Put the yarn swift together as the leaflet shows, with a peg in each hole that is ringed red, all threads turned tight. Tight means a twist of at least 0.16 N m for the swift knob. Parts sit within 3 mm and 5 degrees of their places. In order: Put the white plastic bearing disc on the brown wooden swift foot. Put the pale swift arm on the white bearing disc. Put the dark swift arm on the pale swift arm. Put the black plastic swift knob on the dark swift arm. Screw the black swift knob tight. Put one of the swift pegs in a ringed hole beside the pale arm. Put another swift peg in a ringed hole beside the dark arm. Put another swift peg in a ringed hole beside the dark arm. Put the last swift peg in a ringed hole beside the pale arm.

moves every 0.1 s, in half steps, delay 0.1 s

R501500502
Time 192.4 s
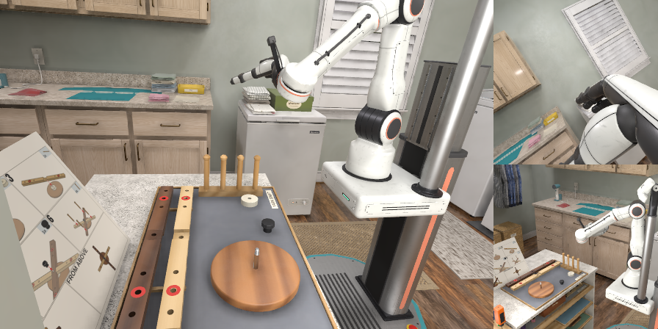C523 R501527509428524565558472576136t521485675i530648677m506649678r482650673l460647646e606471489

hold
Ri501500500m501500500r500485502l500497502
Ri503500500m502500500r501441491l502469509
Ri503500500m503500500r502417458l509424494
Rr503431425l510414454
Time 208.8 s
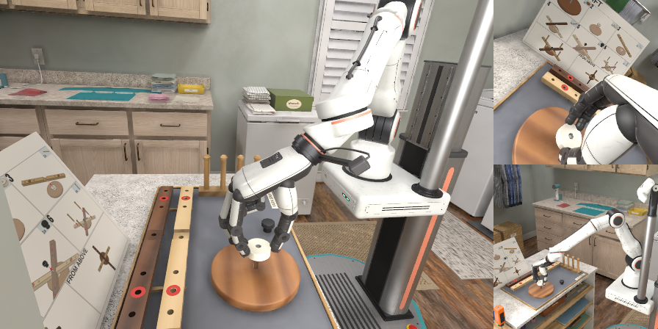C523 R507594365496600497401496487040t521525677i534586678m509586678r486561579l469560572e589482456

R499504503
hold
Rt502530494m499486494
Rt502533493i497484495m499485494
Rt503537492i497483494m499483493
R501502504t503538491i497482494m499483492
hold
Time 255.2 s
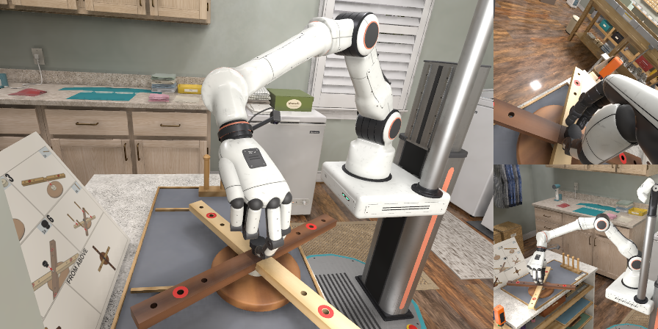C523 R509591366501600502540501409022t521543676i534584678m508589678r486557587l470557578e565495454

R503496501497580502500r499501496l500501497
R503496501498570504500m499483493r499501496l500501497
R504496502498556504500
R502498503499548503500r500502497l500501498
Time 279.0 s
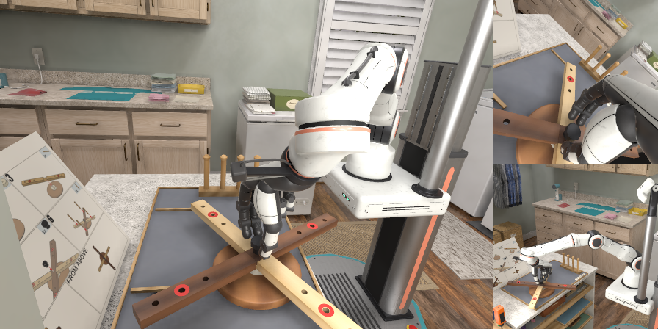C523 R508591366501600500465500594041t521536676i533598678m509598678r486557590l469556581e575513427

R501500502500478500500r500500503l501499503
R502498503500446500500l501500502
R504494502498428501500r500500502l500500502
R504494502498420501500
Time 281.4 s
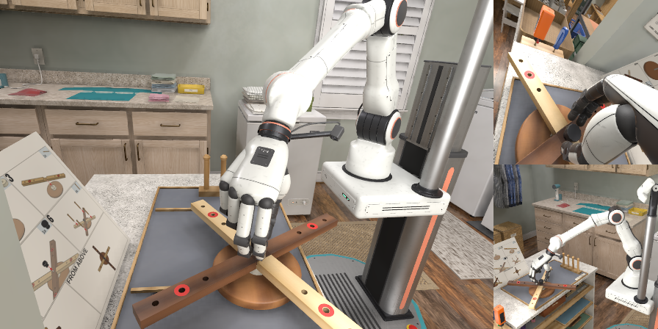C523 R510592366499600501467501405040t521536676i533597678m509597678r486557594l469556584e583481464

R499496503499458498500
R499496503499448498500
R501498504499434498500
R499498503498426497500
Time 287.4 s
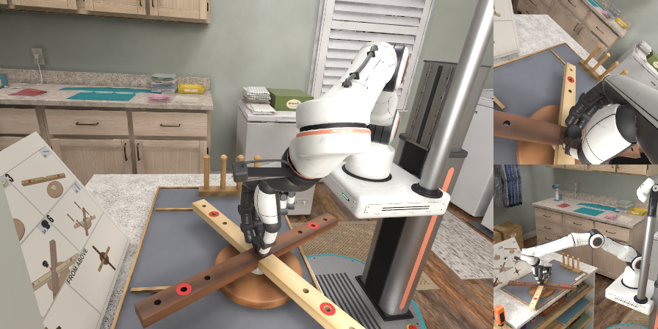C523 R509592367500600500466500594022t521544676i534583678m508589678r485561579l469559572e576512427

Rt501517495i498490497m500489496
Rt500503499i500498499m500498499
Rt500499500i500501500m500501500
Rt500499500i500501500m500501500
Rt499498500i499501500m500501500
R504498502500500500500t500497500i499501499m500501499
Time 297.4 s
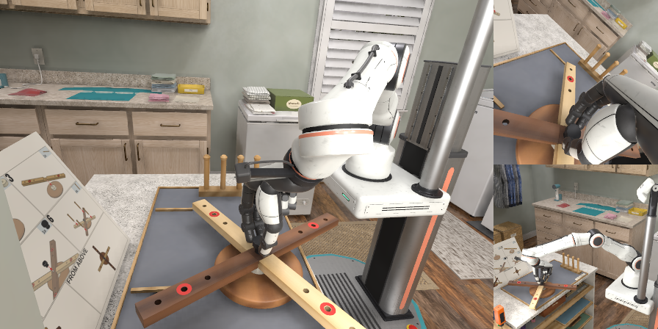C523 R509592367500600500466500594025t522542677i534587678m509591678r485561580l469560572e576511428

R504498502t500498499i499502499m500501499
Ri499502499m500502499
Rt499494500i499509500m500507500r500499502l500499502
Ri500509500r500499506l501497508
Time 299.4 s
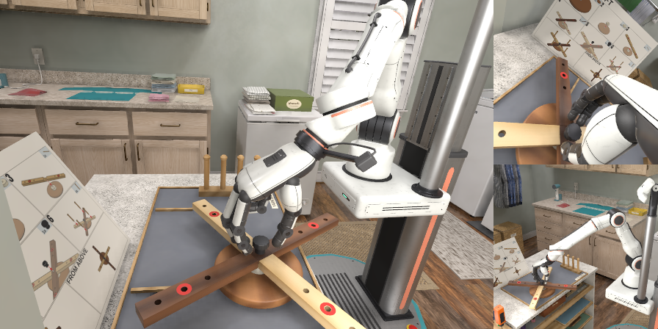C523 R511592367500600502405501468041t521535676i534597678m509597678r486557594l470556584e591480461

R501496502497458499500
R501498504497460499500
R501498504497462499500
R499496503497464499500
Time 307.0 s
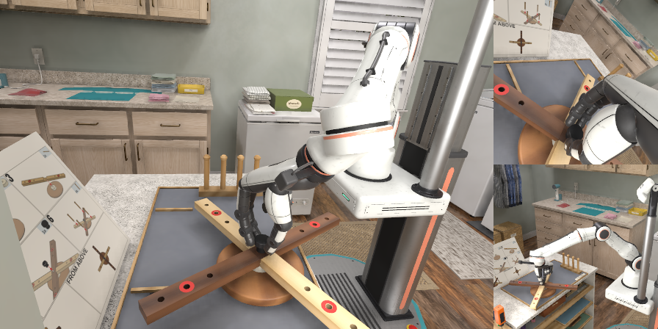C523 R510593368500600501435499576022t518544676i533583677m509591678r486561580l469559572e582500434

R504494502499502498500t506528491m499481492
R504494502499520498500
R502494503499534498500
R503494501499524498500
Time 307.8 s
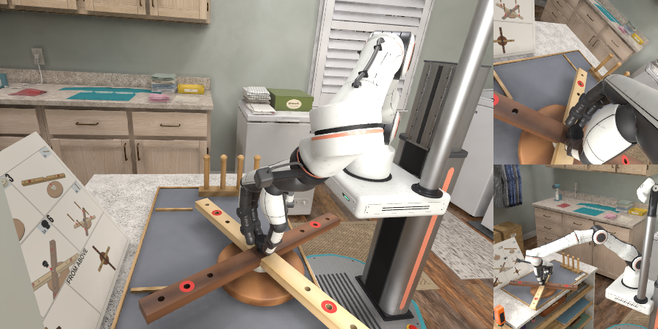C523 R509593368500600501449500586022t517544676i533582677m508591678r486561580l469559572e579505431

R504494502499520498500
R504494502500534500500t509529490m500481491
R503494501500524500500
hold
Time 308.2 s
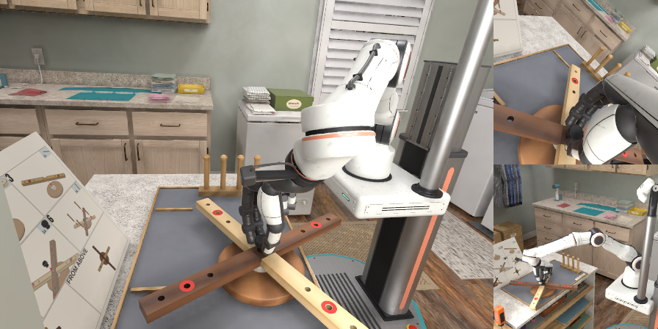C523 R509593368500600501464499593022t516544675i533582677m510592678r486561580l469559572e576510428

R503494501499502498500t511528491m498479491
hold
hold
R504496502499520498500
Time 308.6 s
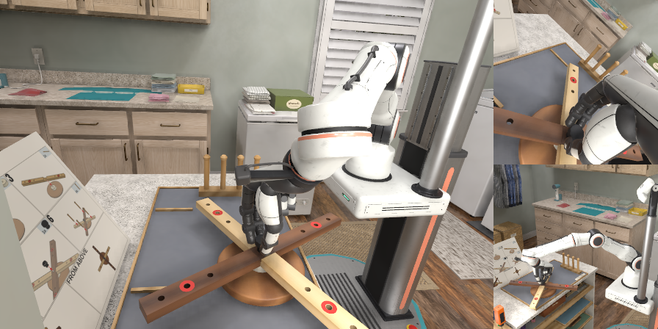C523 R509593368500600501465499594021t519545675i533582677m508592678r486561580l469559572e576511428

R504496502499536498500
R503496501499526498500
Rt509529490i498487495m499476490
hold
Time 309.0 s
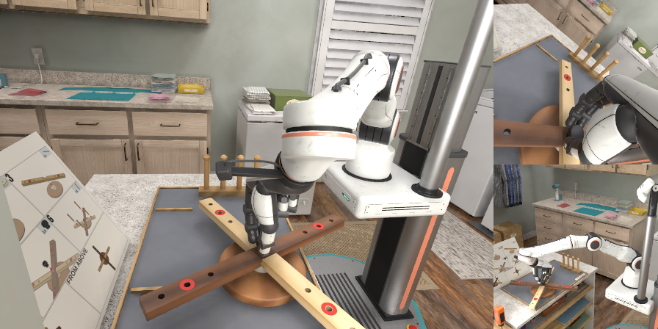C523 R509593368501600501482500598020t519545675i533580677m508592678r486561580l469559572e573517425

hold
Rt505515496i499494498m500487496
R504494502t499500500i500501500m500499500
Rt500499500i500502500m500501500
Rt500499500i499502500m499501499
R504496502500500500500t500498500i499502500m500501499
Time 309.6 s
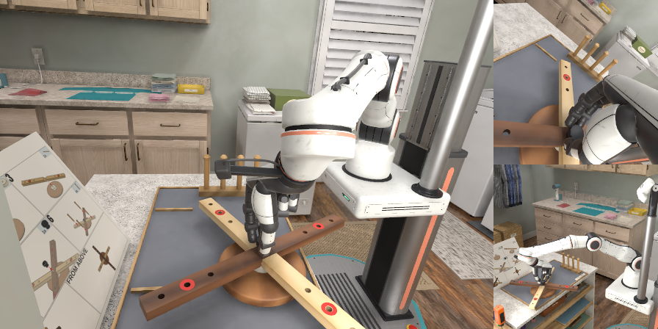C523 R510592368501600501482500598024t519543676i534582677m509595679r486561580l469559572e573517425

Rt500497500i499502500m500501499
R502498503t501493500i500513500m500506499r500497504l501498504
Rt502494500i500515500m500506499r500498504l500498504
Rt502496501i500514501m500503500r500497509l501497508
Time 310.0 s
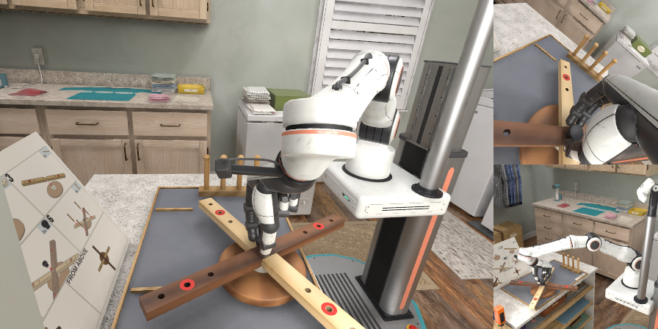C523 R510592368501600501482500598035t519539676i533591677m509599678r486559582l469558574e573517425

Ri500504501m500498500r500499506
Ri500499501m500496500l501500505
Rr500500503l500500502
R502496503500484500500r500500503l500500503
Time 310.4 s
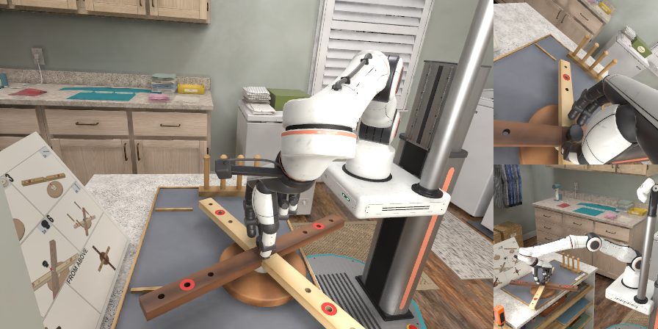C523 R510592368501600501482500598041t521536677i533599678m509598678r486558589l470556581e573517425

R501496502500458500500r500500503
R503496501498440501500r500500503l501500502
R504496502498430501500r500499502
R504494502498422501500
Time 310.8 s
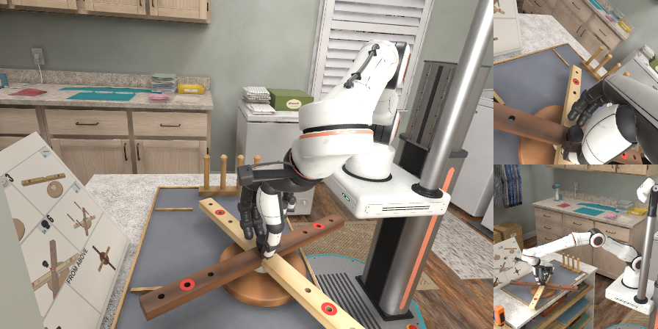C523 R510592368501600501450500587040t521536677i533597678m509597678r486558593l470556584e580503432

R503494501498418501500
R503494501498414501500
R504496502498410501500
R504494502497408502500
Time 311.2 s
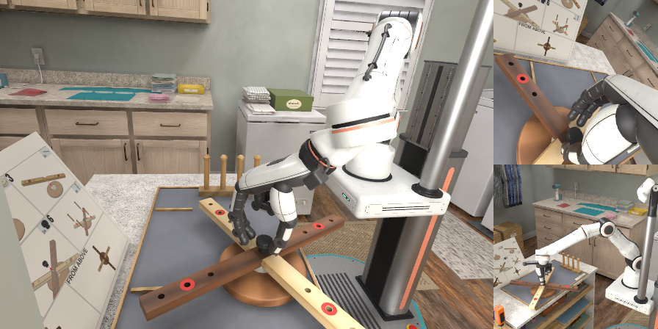C523 R510592367502600502408501540040t521536677i533597678m509597678r486557594l470556584e587488446

R504496502497410502500
R505496504497418502500
R503496505496430501500
R501496504497436499500
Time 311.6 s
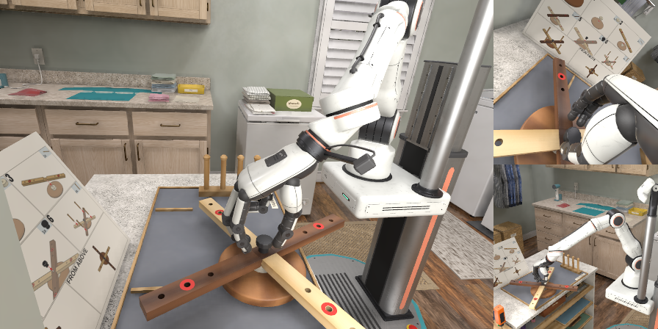C523 R511592367501600502403501477041t522535677i533597678m509597678r486557594l470556584e591480459

R501496504497444499500
R501496504497456499500
R499496503497466499500
R499496503497468499500
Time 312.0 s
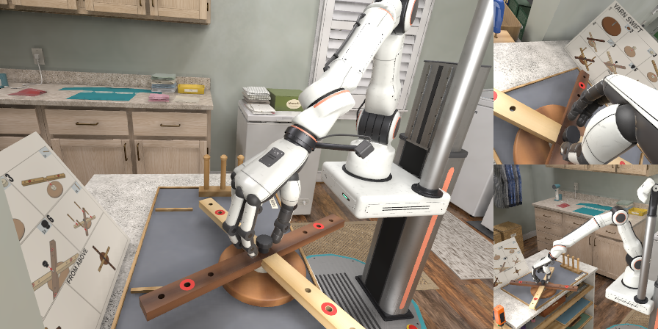C523 R511592368501600502419502441041t521535677i533597678m509597678r486557594l470556584e590479464

R499496503497468499500t500502499
R499496503497468499500
R499496503497468499500
R499496503497468499500
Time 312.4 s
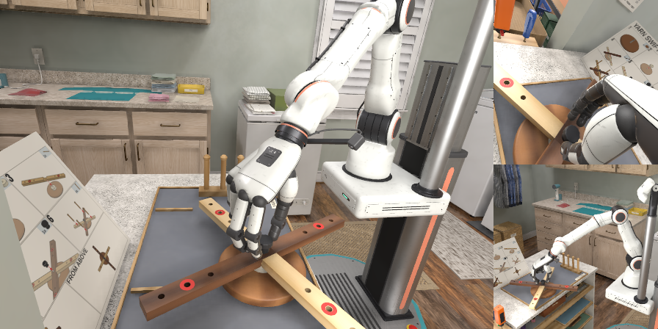C523 R511592368500600502436501424040t522536676i533597678m509597678r486557594l470556584e588479466

R499496503497468499500t499501500
R499496503499468498500
R499498503499466498500
R499498503497466499500
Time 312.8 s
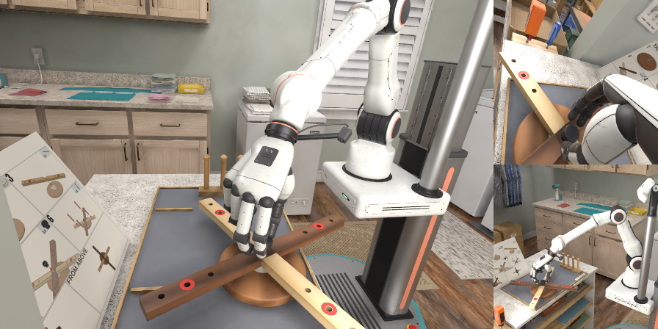C523 R511592368500600502456502410040t521536676i533597678m509597678r486557594l470556584e585480465

R499496503497464499500
R499496503499454498500
R501496502499444498500t500499500
R499498503499442498500
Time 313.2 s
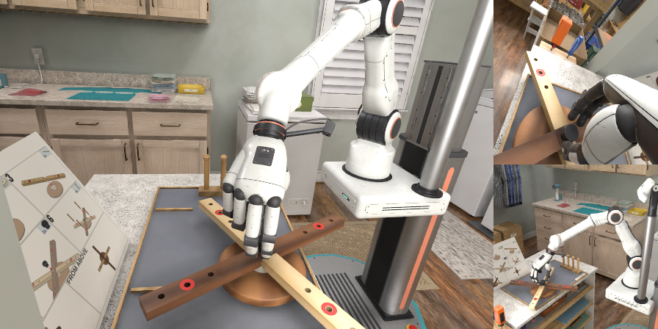C523 R511592368499600501487501401040t521537676i533597678m509597678r486557594l470556584e579483463

R499498503498462497500
hold
hold
R501496502500500500500
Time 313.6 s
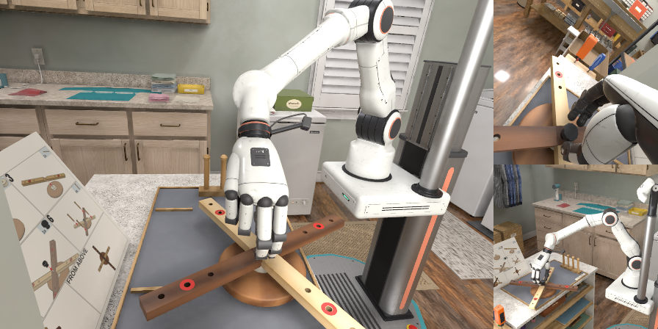C523 R511592368500600500509500400041t521536676i533597678m509597678r486557594l470556584e575485462

hold
hold
R505498504
R508498505
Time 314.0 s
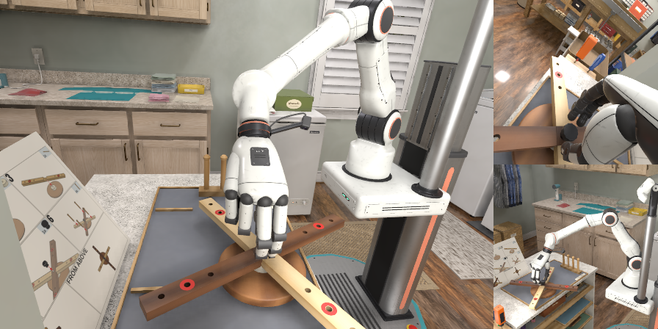C523 R511592368500600501510501400041t521536676i533597678m509597678r486557594l470556584e575485462

R510498505
R510498505
hold
hold
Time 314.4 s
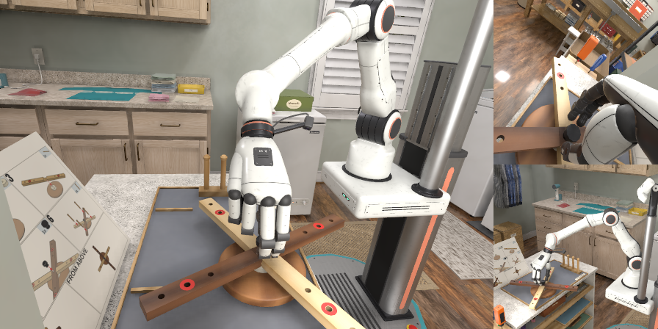C523 R513592369500600501509501400041t521536676i533597678m509597678r486557594l470556584e576484462

hold
R502498503498500501500t501504500i500494499m500495500
hold
Rt500504500i500495500m500495500
Rt500503500i500496500m500495500
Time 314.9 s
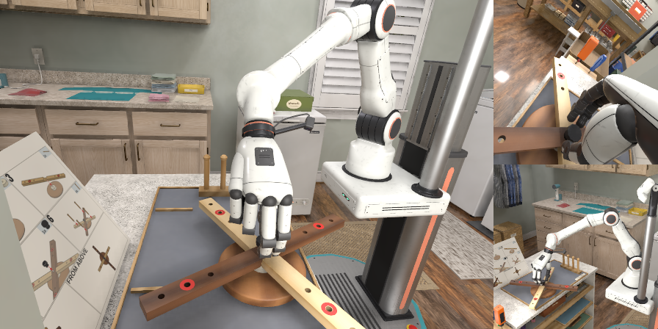C523 R513592369500600500509500400032t521539676i533592678m509593678r486557594l470556584e577484463

Rt500503500i500496500m500495500
Rt500503500i500495500m501500500
Rt500498500
Ri500496500
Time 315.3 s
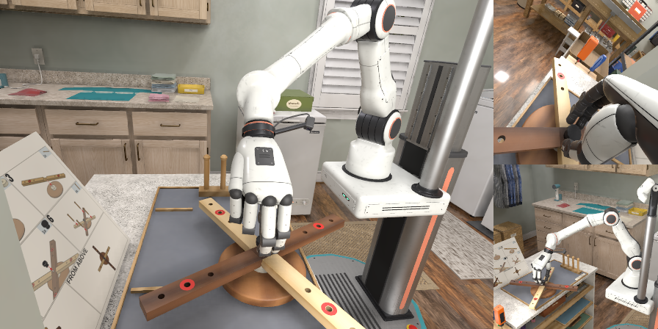C523 R513592369500600500510500400027t521540677i533588678m509590678r486557594l470556584e577484463

Rt500505499i500498499m500496499
R501498502500506500500t501518496i499493498m499491497r500501496l500500497
R501498502500530500500t502527492i498489496m499487495r500500496l501500496
R501498502500554500500t502523493m499489495r500500496
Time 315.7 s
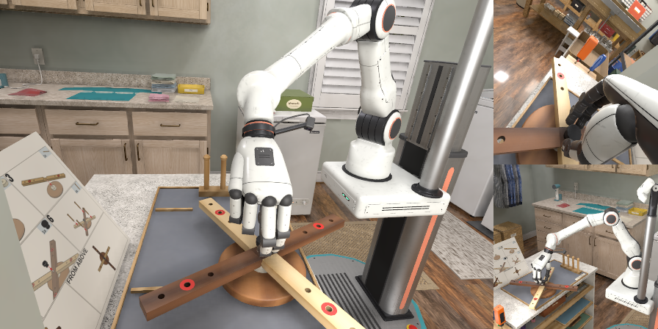C523 R513592369500600500508500400025t521541676i533586678m509590678r486557593l470556584e577484463

R501496502498540501500t504525493i498489496m499488495r500500496l501501496
Rt507524493i498491497m499486495r500500496
R498496501499502503500t509524493r500501496l501501497
Rt510528492i498490497m499484494r500501496l500501497
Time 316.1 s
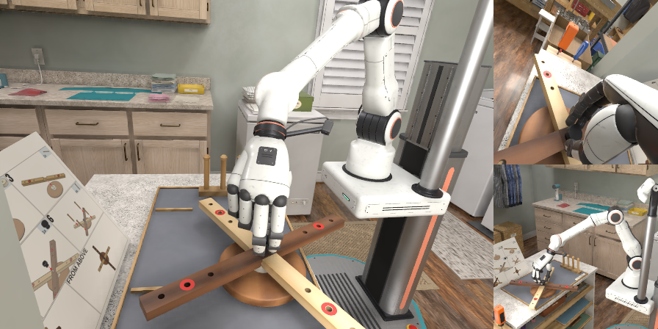C523 R513592369500600500482500402023t516543676i533583677m509590678r486557587l470557578e582481465

Rt511531490i498488496m499483493r500501496l500501497
R498496501500504500500t511533489m499482493r499501496l500501497
R498498501500520500500r499501497l500501497
R499498503500536500500t512533489r499501497
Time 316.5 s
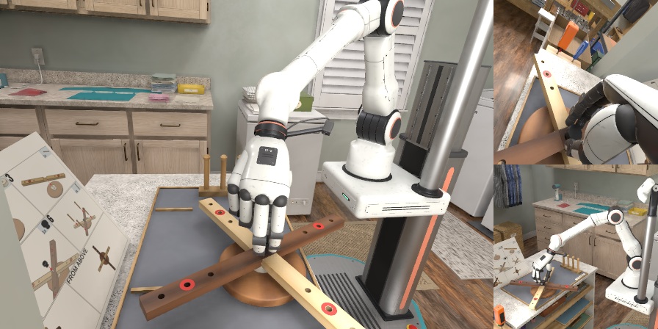C523 R513592369500600500479500402022t517543676i534583677m510590678r486558582l470558574e583480466

R499498503501542502500
R498498501501532502500t514532489m498481492r500502499l500501499
hold
R497498502500506500500t518532489m498480491r500502499
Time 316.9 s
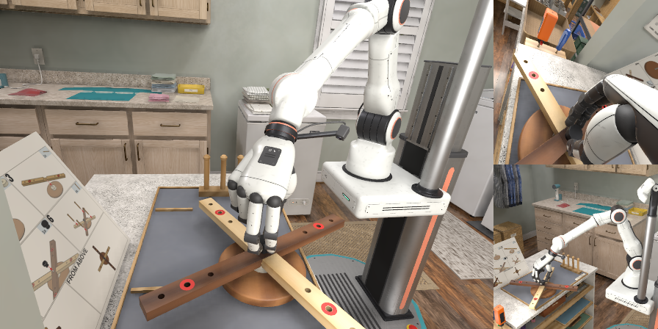C523 R513592368500600500457500410021t513544675i534581677m509591678r486560580l469559572e587479467

hold
Rt520532489
R496498505501512502500
R496498505501524502500t521533488
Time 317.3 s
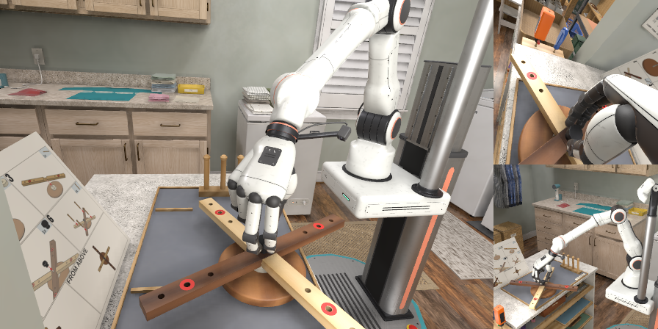C523 R513592368501600500456500410021t514544676i534581677m509591678r486561579l469560572e587479467

R498498504500532500500
R496498505500534500500t503526490i497488495m499476490
R500498507501532502500t490514495i499491497m500483494
R503496508501520502500
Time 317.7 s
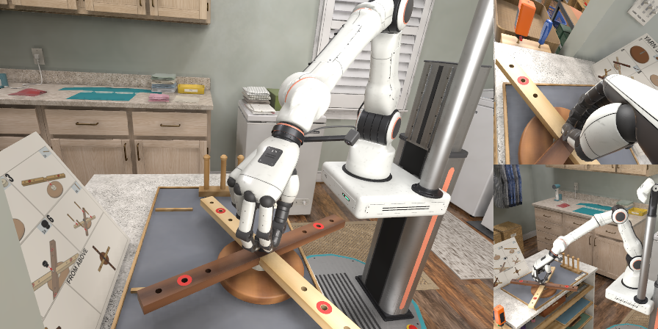C523 R512592368501600499437500422000t535562670i532578675m509585677r486561579l469560572e589478466

R503494505501508502500t491514495i499490497m499487495
Rt492516494i498488496m499485493
hold
R503498508t495516494i498487496m499484493
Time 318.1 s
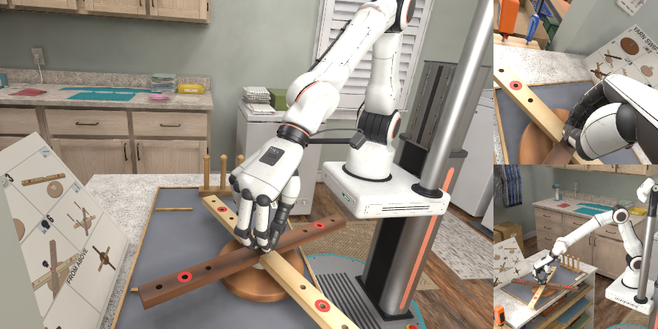C523 R512592368500600499432499426000t533563672i533578676m509584677r486561579l469560572e590478466

R503498505t493508497i499493497m499490495r500500502l501499502
R502498503t490489502i500508500m500503499r500496505l502497506
R504498502t488473504i502519501m500514500r500497508l501498507
Rt489470505i501515501m500515501r500498511l501497509
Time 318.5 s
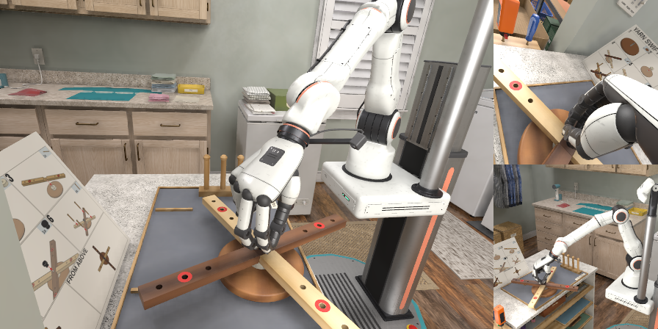C523 R512592367500600499432499427001t531560672i533581676m509584676r486558583l470557576e590478466

R502498506t489471504i500514501m500514501
R502498503t493483501m500506500r500500506
Rt499497500m500502500l500500502
R504496502t502504500
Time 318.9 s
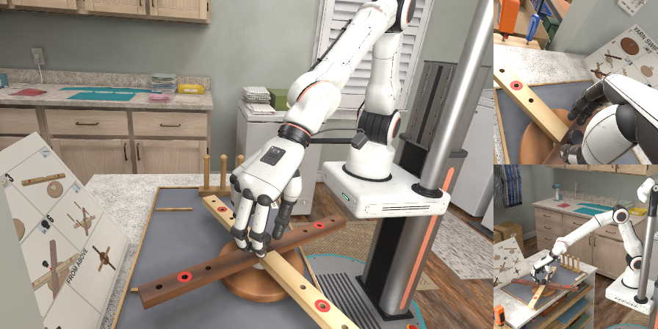C523 R513592367500600500432500427052t519527677i534599678m509600677r486557593l470555583e590478466

hold
R503498505
R503498508
hold
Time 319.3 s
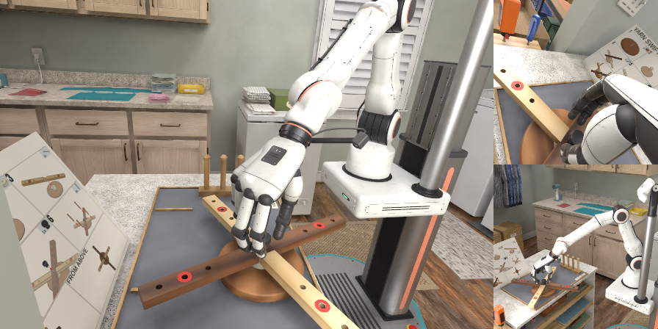C523 R513592368500600500432500426046t521532677i534600678m509600678r486557594l470555585e590478467

R500498507
R498500508
R497498509
R495498508
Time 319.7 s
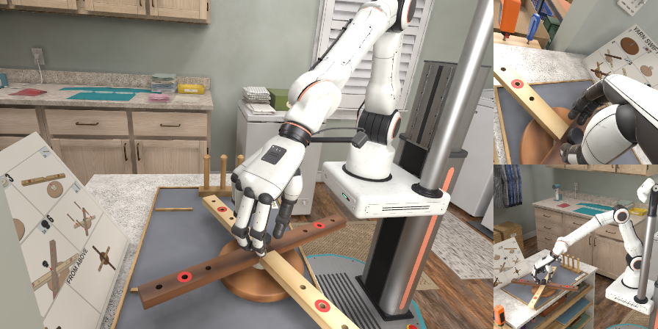C523 R513592369500600500432500426046t521532677i534600678m509600678r486557594l470555585e591478467

R494500509
R492500510
R492500510
R495498508
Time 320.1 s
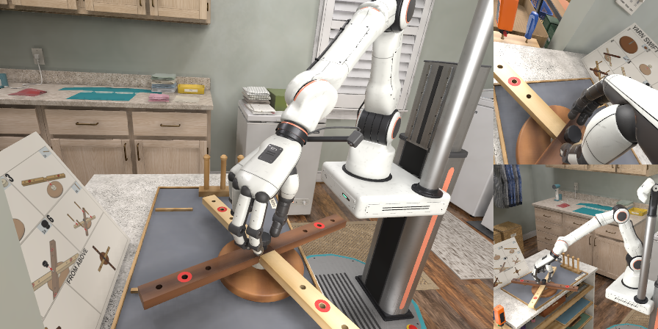C523 R511592370500600500432500426046t521532677i534600678m509600678r486557594l470555585e590478468

R497498507
hold
hold
hold
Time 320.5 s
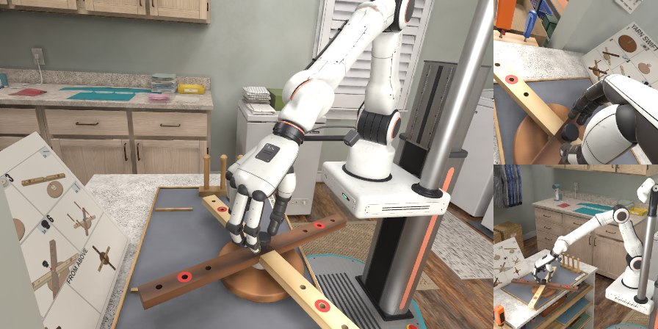C523 R511592371500600500432500426046t521532677i534600678m509600678r486557594l470555585e590478468

R501498502t500505500i500496500m500496500
R501500502i500495500
Rt500505500i500495500m500496500
Rt500505500i500495500m500496500
Rt500504500i500495500m500496500
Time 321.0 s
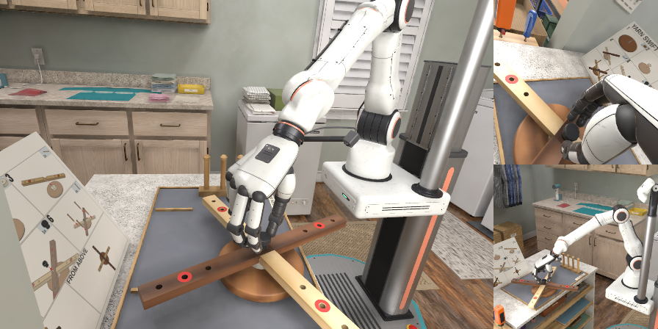C523 R511592371500600500432500426036t521538677i534594678m509596678r486557594l470555585e590478468

Rt500501500i500495500m500496500
Rt500499500i500495500m500496500
Ri500495500m500496500
Ri500499500m500496500
Ri500501500m500496501
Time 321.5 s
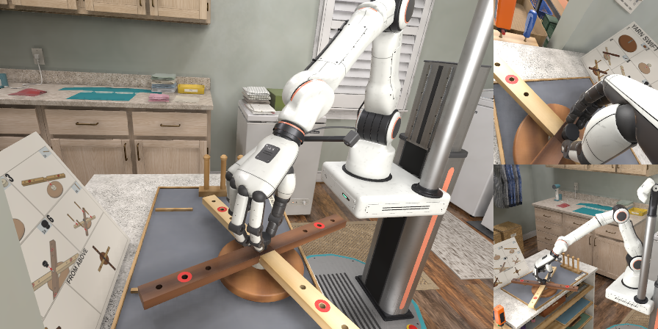C523 R510592371500600500432500426029t521538677i534588678m509589678r486557594l470555585e590478468

Rm500496501
R502498503500502500500m500495500
R502500503500512500500t500508498i499496499m500497498r500500499
R502500503500524500500t501516496i499492497m500494496r500500496l501501497
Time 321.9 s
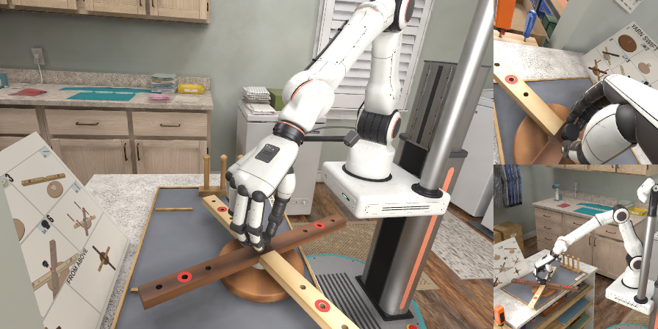C523 R510592371500600500431500428028t521538677i534589678m509586679r486557594l470555585e590478467

R502498503500530500500t502522494i498489497m499491495l501501496
R501498502500532500500t504525493i498487496m499487494r500500496
R501496502500532500500t505528492i498486496m499486494r500500496l501501496
R499496503501532502500t507524493i498488496m500487495r500500496
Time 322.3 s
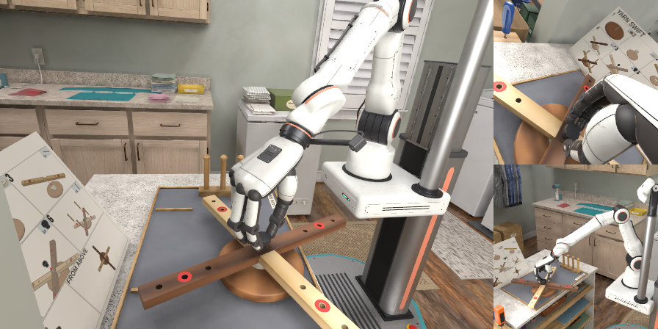C523 R511592371501600500417500445023t517542676i534586678m509586678r486557589l470556581e591478466

R499496503501528502500t509528492i497487496m499485494r500501496l500501497
R499496503501516502500t511531490i497486495m499484493r500501496l500500497
Rt513532490r500501496l500501497
Ri497486495r499501496l500501497
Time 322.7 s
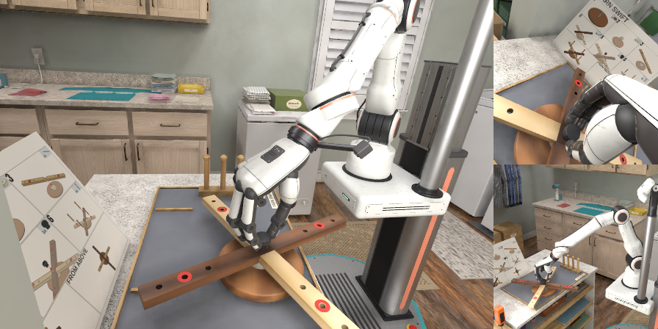C523 R511592371500600500409500458022t515542676i535585678m509586678r486558584l470557576e592478465

Rt514532490r499501497l500501497
R499496503500510500500t514532489m499483492r499501497
R499496503500534500500
R499496503500548500500t516532489i496485495r500502499l500501499
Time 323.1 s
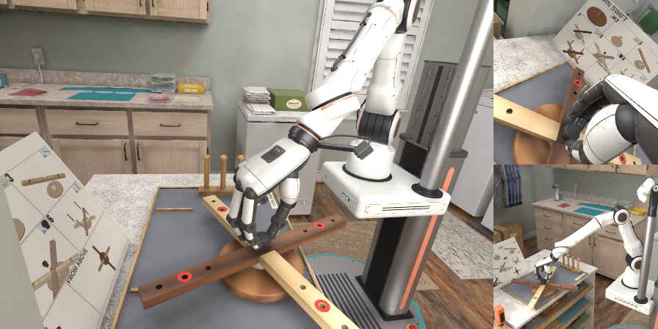C523 R511592371500600500408500460022t515543676i535585678m509586678r486559581l469559573e592478464

R500496500500532500500
R500496500500512500500t518532489i495485494m499485493r500502499
hold
Rt521533489m499486494
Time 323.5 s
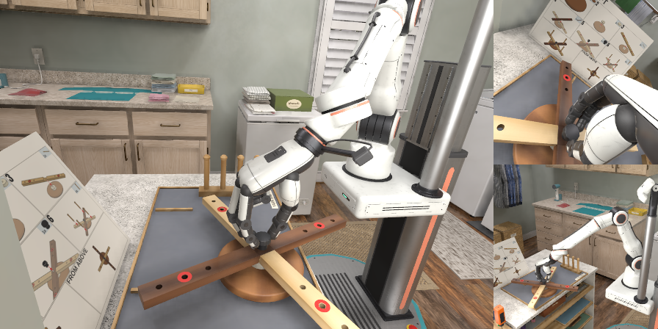C523 R511592371500600499402500481021t513543676i534585677m509585677r486561579l469560572e592479461

R501496502500510500500
R501496502500536500500t522533488i497484494
R502498499500550500500
R502498496500532500500t521533488i497482494m499491496
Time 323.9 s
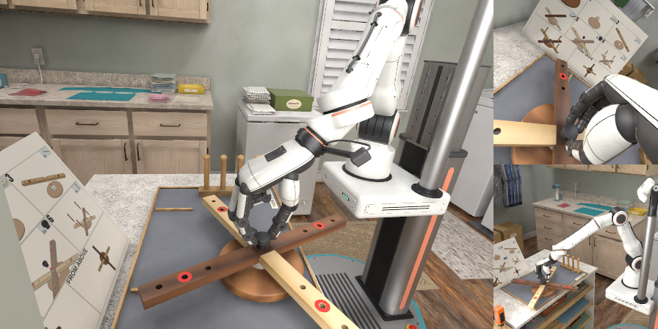C523 R510592372500600500400500497019t516543676i534587678m508579675r486561579l469560572e591481457

Ri496480493m500499500
R500496500i496478492m500502501
hold
Rt511521494i497485496
